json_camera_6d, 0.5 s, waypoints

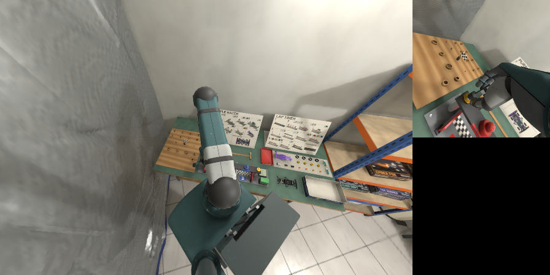R -25 134 1002, -2 49 87, -18 -86 48, 29, tips 15 25 125, 24 68 125, 7 69 125. Base. Camera 1053, 0 -59 -81
{"arm": {"position": [-0.025, 0.134, 1.002], "rotation": [-0.983, 0.152, -0.104, -0.184, -0.859, 0.477], "gripper": 0.029, "thumb": [0.015, 0.025, 0.125], "index": [0.024, 0.068, 0.125], "middle": [0.007, 0.069, 0.125]}, "base": [0.000, 0.000, 0.000]}

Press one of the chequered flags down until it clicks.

{"arm": {"position": [-0.011, 0.110, 0.976], "rotation": [-0.991, 0.110, -0.078, -0.134, -0.872, 0.470], "gripper": 0.029, "thumb": [0.015, 0.025, 0.125], "index": [0.024, 0.068, 0.125], "middle": [0.007, 0.069, 0.125]}, "base": [0.000, 0.000, 0.000]}
